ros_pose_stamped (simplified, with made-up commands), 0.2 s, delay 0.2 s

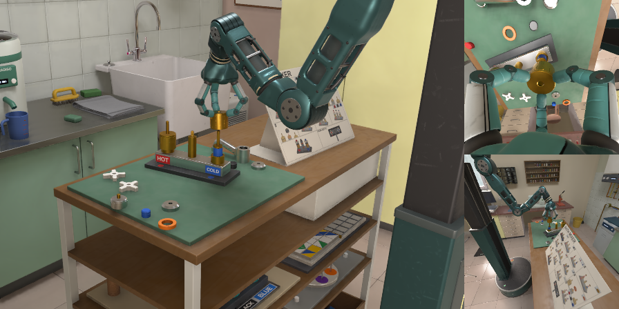R 508 -11 187, 0 0 -100, -85 53 0, 40, tips 0 -30 137, 25 14 136, -24 14 136. Base. Camera -417 900 568, 65 -68 -35, -71 -70 4
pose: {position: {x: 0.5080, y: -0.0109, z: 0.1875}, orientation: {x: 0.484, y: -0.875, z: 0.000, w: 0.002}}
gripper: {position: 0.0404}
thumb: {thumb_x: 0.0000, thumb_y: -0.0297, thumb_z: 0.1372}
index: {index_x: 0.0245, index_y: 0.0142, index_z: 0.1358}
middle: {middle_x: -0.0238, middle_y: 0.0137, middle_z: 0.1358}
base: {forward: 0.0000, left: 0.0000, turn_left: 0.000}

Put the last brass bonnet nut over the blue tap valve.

pose: {position: {x: 0.5066, y: -0.0085, z: 0.1522}, orientation: {x: 0.488, y: -0.873, z: 0.000, w: 0.002}}
gripper: {position: 0.0259}
thumb: {thumb_x: 0.0000, thumb_y: -0.0173, thumb_z: 0.1302}
index: {index_x: 0.0085, index_y: 0.0022, index_z: 0.1259}
middle: {middle_x: -0.0078, middle_y: 0.0037, middle_z: 0.1258}
